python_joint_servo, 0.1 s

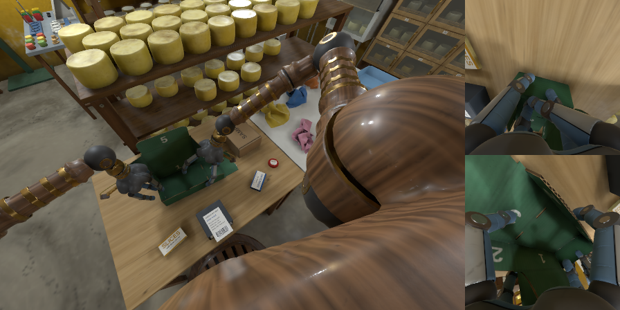R joints 52 92 -130 120 84 -26 -23, 522 -122 62, 3 51 -86, 6 86 51, 147, tips 0 -81 178, 88 0 179, 0 85 179, -89 0 178. L joints 50 72 -106 117 74 -78 -54, 535 119 78, -8 -16 -98, 54 82 -17, 0, tips 0 -29 160, 32 -5 189, -6 -39 191, -23 1 183. Torso joints 373. Base. Camera 95 -37 815, 46 -29 -84, -53 -85 0
right.servo_j([0.908, 1.611, -2.261, 2.101, 1.462, -0.447, -0.406])
right.gripper.move(0.147)
right.move_thumb(0.000, -0.081, 0.178)
right.move_index(0.088, 0.000, 0.179)
right.move_middle(0.000, 0.085, 0.179)
right.move_ring(-0.089, 0.000, 0.178)
left.servo_j([0.866, 1.259, -1.848, 2.039, 1.294, -1.355, -0.938])
left.gripper.move(0.000)
left.move_thumb(0.000, -0.029, 0.160)
left.move_index(0.032, -0.005, 0.189)
left.move_middle(-0.006, -0.039, 0.191)
left.move_ring(-0.023, 0.001, 0.183)
torso.move(0.373)
base.move(0.000, 0.000, 0.000)

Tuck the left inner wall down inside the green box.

right.servo_j([0.922, 1.585, -2.270, 2.083, 1.508, -0.418, -0.489])
right.gripper.move(0.153)
right.move_thumb(0.000, -0.087, 0.179)
right.move_index(0.086, 0.000, 0.179)
right.move_ring(-0.085, 0.000, 0.179)
left.servo_j([0.848, 1.265, -1.849, 2.027, 1.316, -1.364, -0.980])
left.move_thumb(0.000, -0.030, 0.160)
left.move_index(0.032, -0.005, 0.190)
left.move_middle(0.017, 0.006, 0.174)
left.move_ring(-0.054, -0.038, 0.185)
